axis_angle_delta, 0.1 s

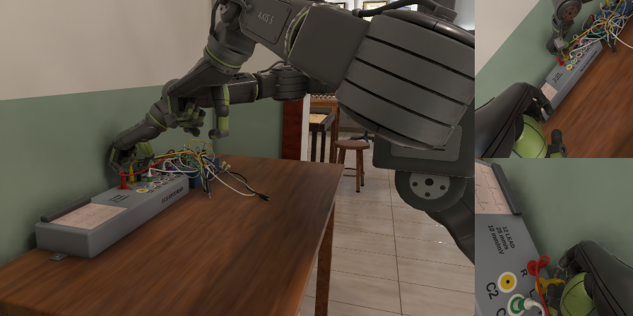R 640 153 72, 17 -9 -98, 79 61 8, 2, tips 18 33 107, 19 55 110, 6 46 62, -10 43 56, -22 42 51. L 351 311 209, 0 0 -100, -96 27 0, 13, tips 18 -27 107, 18 -67 108, 6 -44 74, -10 -40 66, -21 -39 60. Base. Camera 33 881 333, 40 -89 -23, -91 -41 1

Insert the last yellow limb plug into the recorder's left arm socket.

right position: 0.0 0.0 -1.0; rotation: -0.60 0.79 -0.12 0.1; gripper: 0.0; thumb: 0.3 2.1 -1.3; index: 0.5 -2.2 -1.7; middle: 0.0 0.0 -0.1; ring: -0.1 0.1 0.0; little: 0.0 0.0 0.0
left position: 0.0 0.0 0.0; gripper: 1.3; thumb: 0.0 0.0 0.0; index: 0.0 -0.1 0.0; middle: 0.0 0.0 0.0; ring: 0.0 0.0 0.0; little: 0.0 0.0 0.0
base: 0.0 0.0 0.0
